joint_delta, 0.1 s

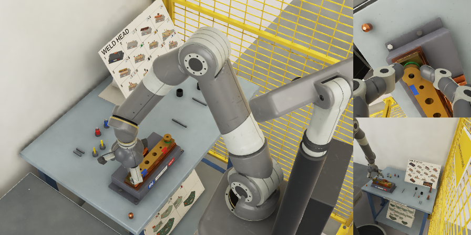R joints 16 24 17 128 -22 34 40, 474 -5 107, 0 0 -100, 80 -60 1, 21, tips 0 -24 175, 30 95 176, 0 20 178, -30 94 176. Torso joints 832. Camera -68 748 1446, 29 -59 -75, -89 -45 0

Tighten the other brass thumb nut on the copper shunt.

R504499499503499503496493t500499500i500501500m500501500r500500500
